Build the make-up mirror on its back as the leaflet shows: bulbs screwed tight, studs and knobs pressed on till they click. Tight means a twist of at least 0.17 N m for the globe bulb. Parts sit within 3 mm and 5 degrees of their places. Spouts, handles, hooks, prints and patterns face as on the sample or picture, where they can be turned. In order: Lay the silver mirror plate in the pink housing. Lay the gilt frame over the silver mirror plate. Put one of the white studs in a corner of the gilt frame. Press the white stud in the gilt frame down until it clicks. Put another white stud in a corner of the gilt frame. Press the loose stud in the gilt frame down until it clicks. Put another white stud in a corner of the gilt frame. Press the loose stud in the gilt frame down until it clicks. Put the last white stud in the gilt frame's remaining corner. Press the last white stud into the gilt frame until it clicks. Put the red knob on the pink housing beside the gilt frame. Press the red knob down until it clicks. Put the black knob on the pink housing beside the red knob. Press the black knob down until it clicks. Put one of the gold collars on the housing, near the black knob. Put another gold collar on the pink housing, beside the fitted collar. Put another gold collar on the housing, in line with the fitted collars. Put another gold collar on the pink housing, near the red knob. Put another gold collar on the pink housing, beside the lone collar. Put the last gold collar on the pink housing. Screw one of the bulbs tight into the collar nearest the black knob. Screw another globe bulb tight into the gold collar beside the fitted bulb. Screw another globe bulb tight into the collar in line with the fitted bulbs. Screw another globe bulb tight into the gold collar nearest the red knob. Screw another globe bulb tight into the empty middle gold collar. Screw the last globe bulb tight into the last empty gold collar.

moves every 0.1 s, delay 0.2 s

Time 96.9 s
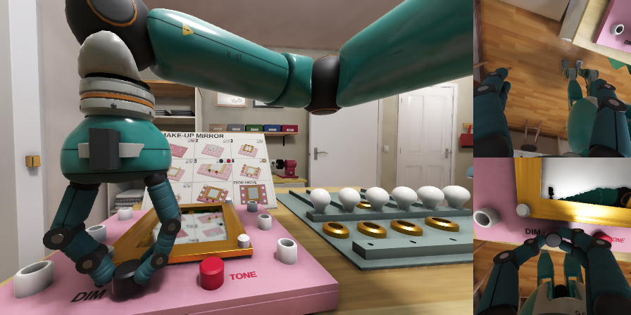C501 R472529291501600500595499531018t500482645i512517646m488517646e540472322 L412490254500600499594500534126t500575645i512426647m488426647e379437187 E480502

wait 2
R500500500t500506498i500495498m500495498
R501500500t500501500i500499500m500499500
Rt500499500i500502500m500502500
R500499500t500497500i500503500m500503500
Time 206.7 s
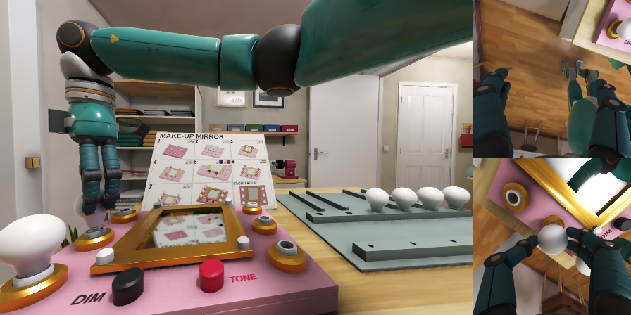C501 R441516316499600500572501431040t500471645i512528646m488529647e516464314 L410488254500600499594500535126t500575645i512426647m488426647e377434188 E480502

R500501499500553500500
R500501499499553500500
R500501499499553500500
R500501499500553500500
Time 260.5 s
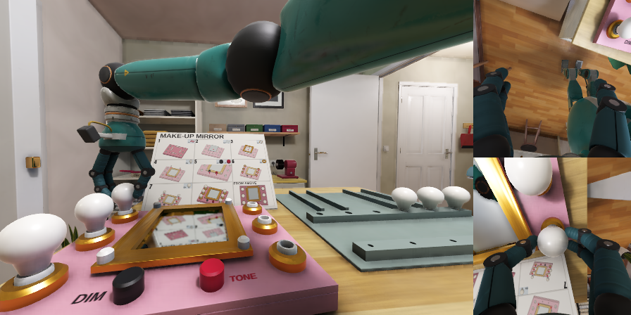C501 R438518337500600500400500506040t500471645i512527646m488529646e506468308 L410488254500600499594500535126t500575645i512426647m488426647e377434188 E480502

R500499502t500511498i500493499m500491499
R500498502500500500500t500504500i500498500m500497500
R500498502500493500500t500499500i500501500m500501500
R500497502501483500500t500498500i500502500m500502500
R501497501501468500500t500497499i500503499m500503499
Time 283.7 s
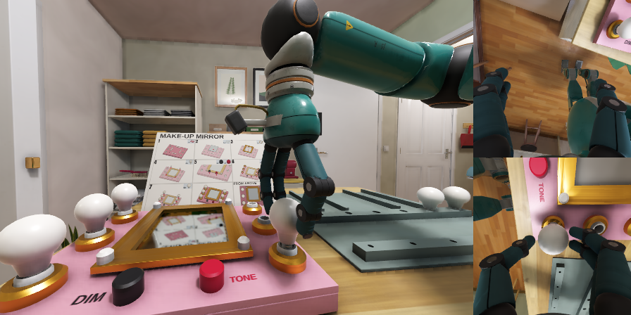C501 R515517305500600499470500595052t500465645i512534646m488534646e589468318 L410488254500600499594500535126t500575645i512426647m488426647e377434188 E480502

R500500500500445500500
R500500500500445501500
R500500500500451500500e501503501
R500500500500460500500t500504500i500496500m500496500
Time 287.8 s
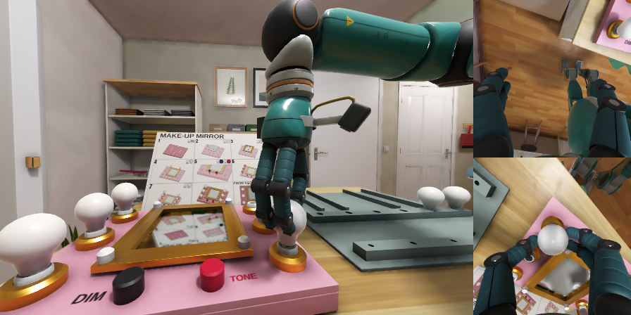C501 R515518306499600500429499430040t500471645i512528646m488528647e590459316 L410488254500600499594500535126t500575645i512426647m488426647e377434188 E480502

R500500500500501500500t500498500i500502500m500502500
R500500500500484501500t500497500i500503500m500503500
R500501500500466500500t500496500i500504500m500504500
R500500500500453500500t500495500m500504500
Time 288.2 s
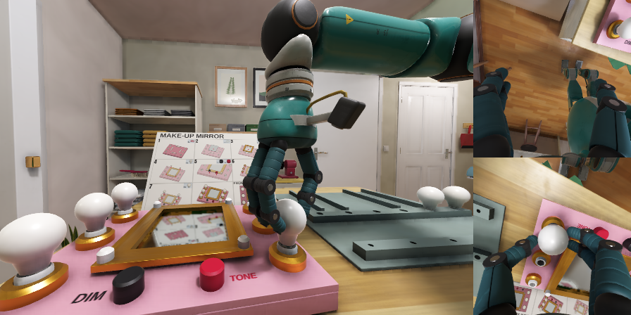C501 R515517306500600500416500445045t500469645i512531646m488531647e589457316 L410488254500600499594500535126t500575645i512426647m488426647e377434188 E480502

R499500500500447500500t500497500
R499500500500445501500m500501500
R499500500499445501500e500502500
R500500500500445500500
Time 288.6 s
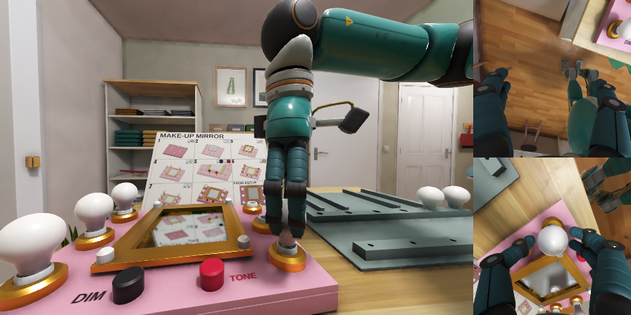C501 R515518306500600500472500404052t500465645i512534646m488534647e589459317 L410488254500600499594500535126t500575645i512426647m488426647e377434188 E480502

R499500500500445500500
R500501500500445500500
R500500500500445500500
R500500499500445500500e499502501
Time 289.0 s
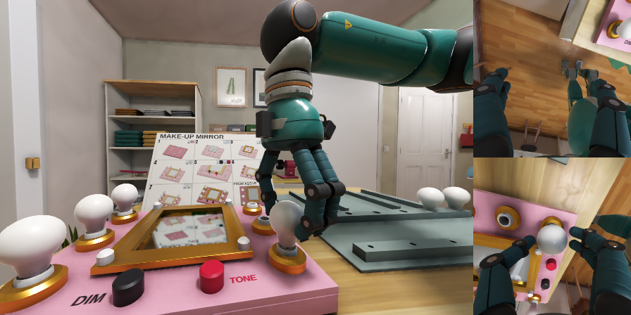C501 R515518306500600500551500414052t500465645i512534646m488534647e589461317 L410489254500600499594500535126t500575645i512426647m488426647e377434188 E480502

R500500500500445500500
R500500500499445501500
R500500500499445501500
R500500499500445500500e499502501
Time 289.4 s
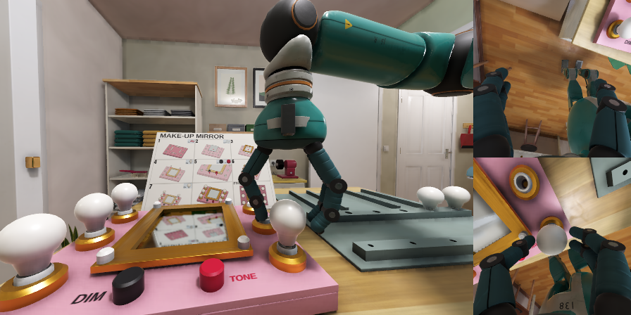C501 R515518306500600500598500480052t500465645i512534646m488534647e589463317 L410488254500600499594500535126t500575645i512426647m488426647e377434188 E480502

R500500499500445500500
R500500499500445500500
R500500500500445501500
R500500500500445501500e501501499
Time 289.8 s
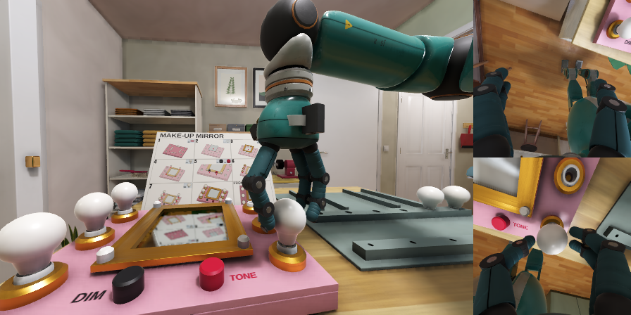C501 R515517305500600500581500559052t500465645i512534646m488534647e589464318 L410488254500600499594500535126t500575645i512426647m488426647e377435188 E480502

R500500500500445500500
R500500500500445500500
R501501500499445500500
R501499501500446500500
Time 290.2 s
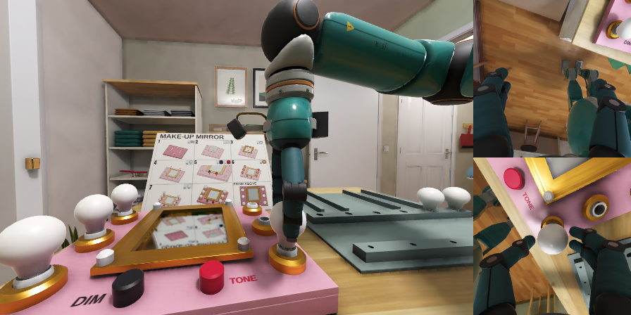C501 R515518305500600500512500599052t500465645i512534646m488534647e589466318 L410489254500600499594500535126t500575645i512426647m488426647e377434187 E480502

R501500500500452500500
R500500500500460500500t500504500i500496500m500496500e500499500
R500500500500478500500t500511500i500489500m500489500
R500500500500496500500t500504500i500497500m500497500
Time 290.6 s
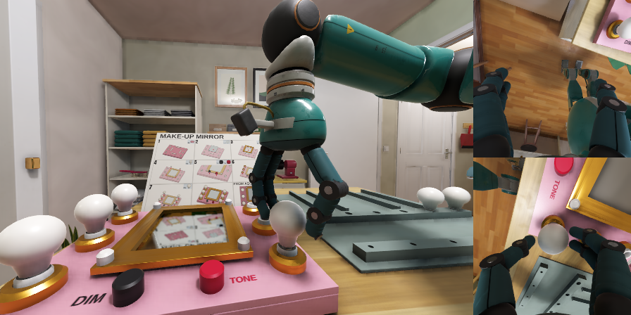C501 R515518305500600500440500580052t500465645i512534646m488534647e589469318 L410489254500600499594500535126t500575645i512426647m488426647e377434188 E480502

Rt500501500m500497500
Rt500504499i500496499m500496499
R500500500t500510498i500491499m500491498
Rt500515496i500487497m500488497
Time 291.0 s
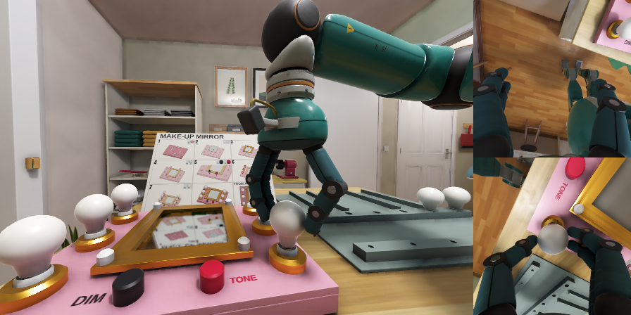C501 R515518305500600500432500574042t500470645i512530646m488529647e589468318 L410489254500600499594500535126t500575645i512426647m488426647e377434188 E480502

R500500500500503500500m500488497
R500500500500517500500t500515496i500488497m500488497
R500500500500533500500
R500500500500544500500
R500500500500549500500
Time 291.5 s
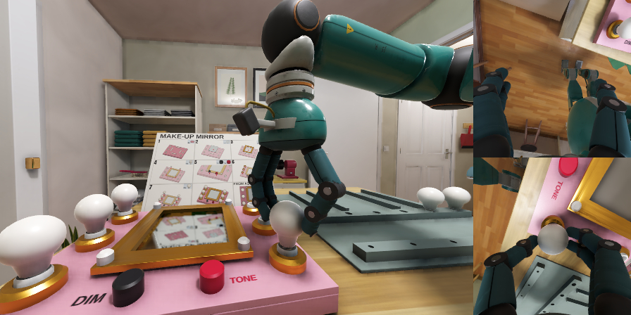C501 R515518305500600500447500584040t500471645i512529646m488528647e589468318 L410489254500600499594500535126t500575645i512426647m488426647e377434188 E480502

R500500500500552500500
R500500500500553499500e500494500
R500500500500552499500
R500500500501552500500
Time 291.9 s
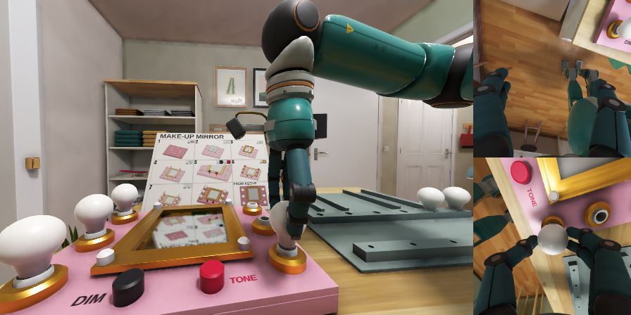C501 R515518305500600499518501598040t500471645i512529646m488528647e589468318 L410489254500600499594500535126t500575645i512426647m488426647e377434188 E480502

R500500501501553500500
R501500501500553500500e500495499
R501500501500553499500
R501500501500552499500
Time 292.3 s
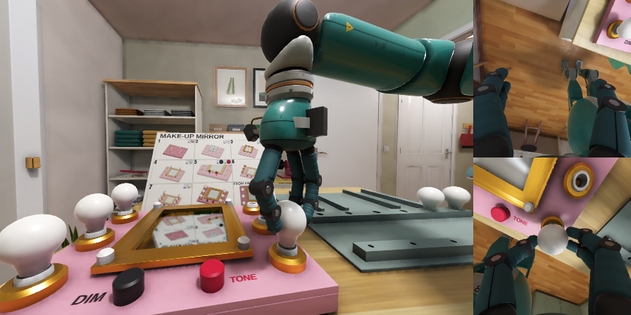C501 R515518305499600500582501557040t500471645i512528646m488528647e589466318 L410488254500600499594500535126t500575645i512426647m488426647e377434188 E480502

R501500501500552499500e501494499
R501500500500553499500
R501500500501553499500
R502500500500552499500
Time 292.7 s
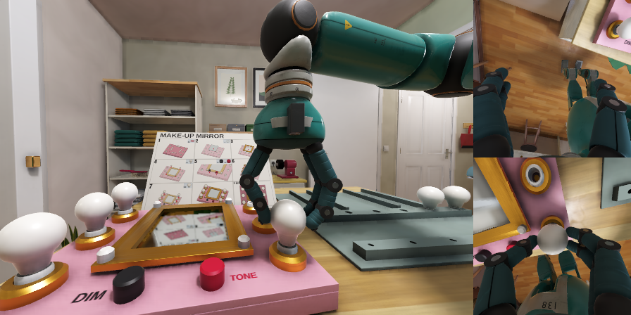C501 R515518305500600499598500482040t500471645i512528646m488528647e589463317 L410488255500600499594500535126t500575645i512426647m488426647e377435188 E480502

R502500500500552499500
R502501500500553499500e501495499
R502500500500553499500
R502500500500553499500
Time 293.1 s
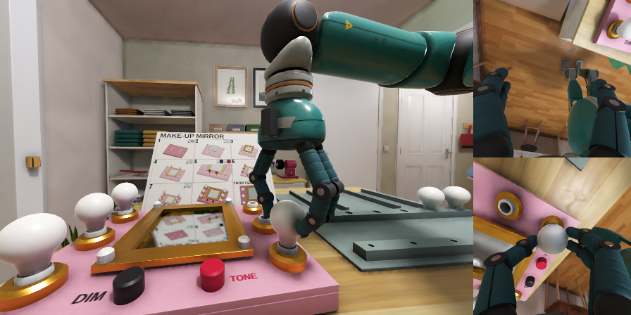C501 R515518306500600500556500417040t500471645i512528646m488528647e589462317 L410488254500600499594500535126t500575645i512426647m488426647e377434188 E480502

R502501500500553499500
R502500499500552500500e501494498
R502500499500552500500
R502500499499550499500
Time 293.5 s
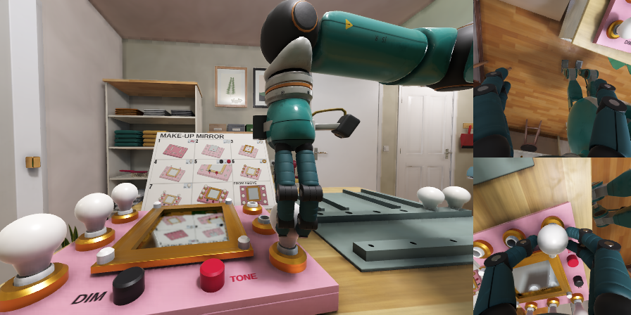C501 R515518306500600500480500402040t500471645i512528646m488528647e589461317 L410488254500600499594500535126t500575645i512426647m488426647e377434188 E480502

R502500499499539499500
R502500499500526500500
R500500500500514500500
R499500501500505500500
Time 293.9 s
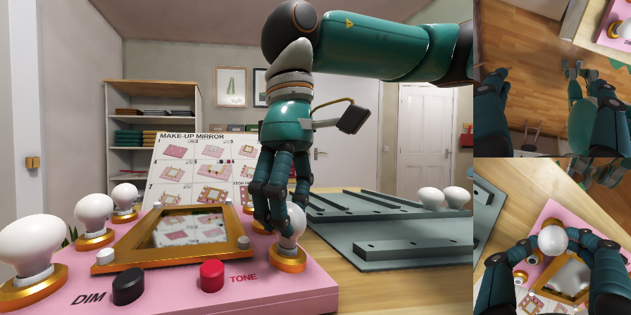C501 R516518305500600500426500433040t500471645i512527646m488529647e589459316 L410488254500600499594500535126t500575645i512426647m488426647e377434188 E480502

Ri500491498m500486497
hold
Rt500511497i500494499m500489498
R499499502t500504499i500498499m500496499
R499499502500500500500t500499500i500501500m500501500
R499498502500493500500t500498500i500502500m500502500
R499497501500482500500t500497500i500503500m500503500
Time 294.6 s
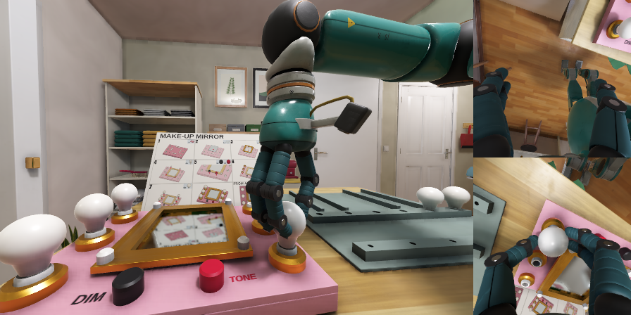C501 R516518305500600500421500439040t500471645i512527646m488530647e589459316 L410488254500600499594500535126t500575645i512426647m488426647e377434188 E480502

R499498500500467500500t500496500i500503500m500504500e500497500
R500498500500455500500t500495500i500505500
R500498500500451500500i500504500m500501500
R500499500500450500500t500498500
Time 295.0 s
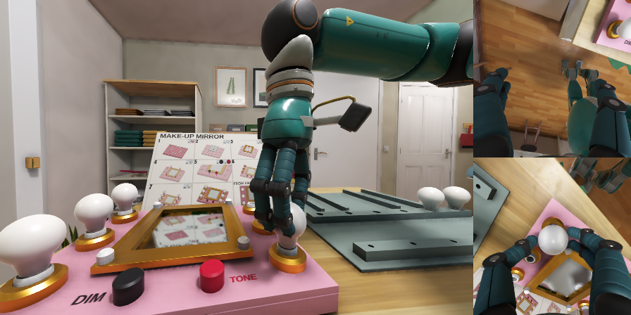C501 R516518305500600500441500420047t500468645i512531646m488533647e589459316 L410488254500600499594500535126t500575645i512426647m488426647e377434188 E480502

R500498500500449500500
R500498500500449500500
R499498500500449500500e500502501
R500498500500451500500
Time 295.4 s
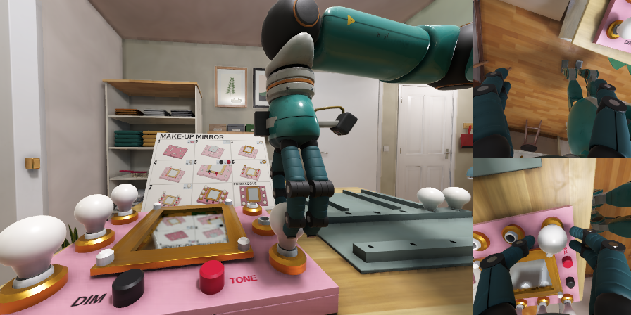C501 R516517305500600501512501401053t500465645i512534646m488535647e589460317 L410489254500600499594500535126t500575645i512426647m488426647e377434188 E480502

R500498500500459500500
R500496500500470500500
R502492501500483500500
R505486503500493500500t500499500i500501500m500501500
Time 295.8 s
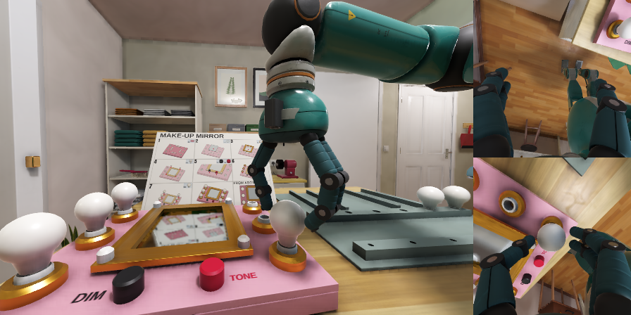C501 R515515306500600501573501432053t500465645i512534646m488534647e589461317 L410488254500600499594500535126t500575645i512426647m488426647e377434188 E480502

R515485508500493500500
R526486514500489500500e529489482
R535488519500486500500t500499500e535489476
R540491522500483499500e538491472
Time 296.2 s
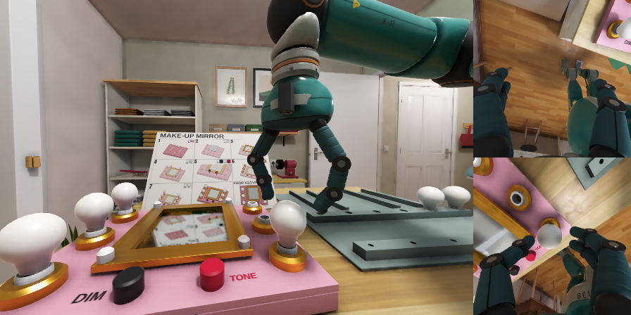C501 R519510307500600501585501448054t500464645i512535646m488535647e593459315 L410488254500600499594500535126t500575645i512426647m488426647e377434188 E480502

R542494522499481499500
R542495522500481500500
R542498522500482500500
R542498522500481500500
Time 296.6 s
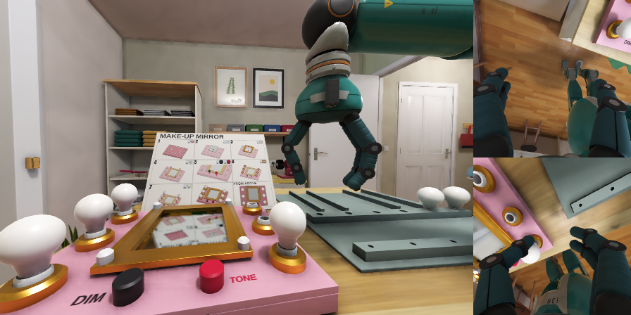C501 R535506316500600501595501470055t500463645i512535646m488535647e609455303 L410488254500600499594500535126t500575645i512426647m488426647e377434188 E480502

R543499522500481499500
R543500521500481499500
R543500521500481500500
R543500521500481500500
